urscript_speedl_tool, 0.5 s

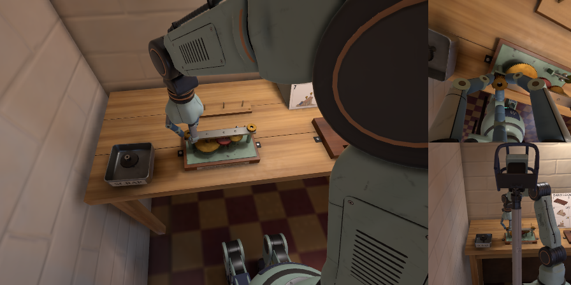R -76 464 343, -1 100 0, 100 1 -2, 22, tips 0 -19 146, 17 10 146, -16 10 146. Base. Camera 575, 0 83 56, 100 0 0

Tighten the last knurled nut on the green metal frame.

speedl(in_tool([0.002, 0.000, 0.000, 0.00, 0.01, 1.05]), a=5)
rq_move(198)
set_thumb([0.000, -0.030, 0.010])
set_index([0.036, 0.021, 0.016])
set_middle([-0.032, 0.021, 0.014])
set_base([0.000, 0.000, 0.000])
